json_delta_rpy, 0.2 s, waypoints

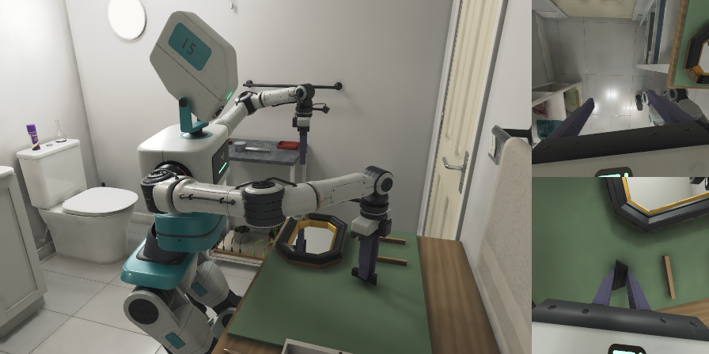R 581 -206 54, 0 0 -100, 58 82 -1, 29. L 390 380 182, 0 0 -100, 0 -100 0, 124. Base. Camera 422 -1058 642, -12 93 -36, 99 12 -1

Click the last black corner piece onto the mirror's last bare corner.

{"right": {"position": {"x": -6.6, "y": 11.9, "z": 28.0}, "rotation": {"roll": 0.0, "pitch": 0.0, "yaw": -4.0}, "grip": 0.00}, "left": {"position": {"x": 0.1, "y": 0.0, "z": -0.1}}, "base": {"forward": -0.1, "left": -0.1, "turn_left": 0.0}}
